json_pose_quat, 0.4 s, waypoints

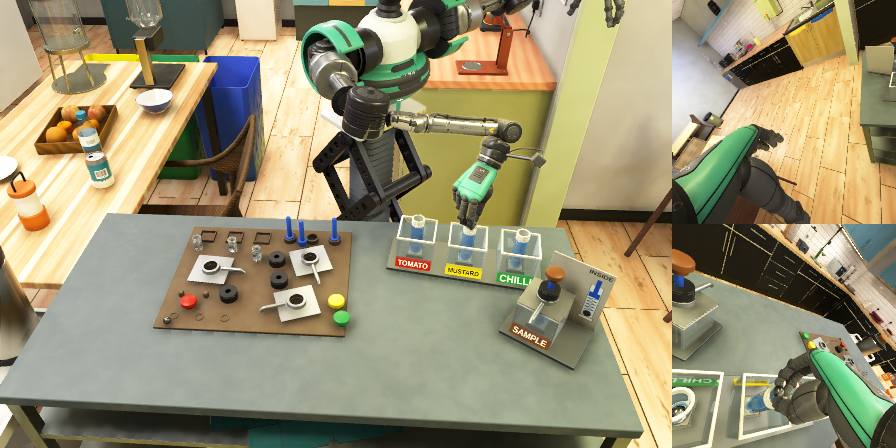R 504 -176 146, -1 -1 -100, 10 -99 0, 9, tips 15 35 125, 24 62 125, 6 56 125, -11 43 56, -22 42 51. L 381 399 464, 0 0 -100, -100 0 0, 96, tips 15 12 123, 21 -106 124, 4 -106 125, -13 -107 122, -28 -104 102. Base. Camera 1083 -1080 985, -59 49 -64, 65 76 -1
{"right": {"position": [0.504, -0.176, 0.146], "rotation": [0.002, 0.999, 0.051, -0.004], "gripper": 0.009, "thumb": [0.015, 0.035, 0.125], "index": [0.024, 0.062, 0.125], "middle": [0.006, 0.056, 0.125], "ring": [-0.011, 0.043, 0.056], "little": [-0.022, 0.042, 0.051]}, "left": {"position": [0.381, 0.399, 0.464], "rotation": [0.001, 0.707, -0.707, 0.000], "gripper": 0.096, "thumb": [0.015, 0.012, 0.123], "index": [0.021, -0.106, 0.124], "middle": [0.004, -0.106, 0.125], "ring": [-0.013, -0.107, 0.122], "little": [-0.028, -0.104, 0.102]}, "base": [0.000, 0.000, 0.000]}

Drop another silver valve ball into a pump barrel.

{"right": {"position": [0.502, -0.178, 0.145], "gripper": 0.000, "thumb": [0.017, 0.045, 0.122], "index": [0.023, 0.054, 0.123], "middle": [0.006, 0.055, 0.125], "ring": [-0.011, 0.043, 0.055], "little": [-0.021, 0.041, 0.052]}, "left": {"position": [0.381, 0.400, 0.464]}}
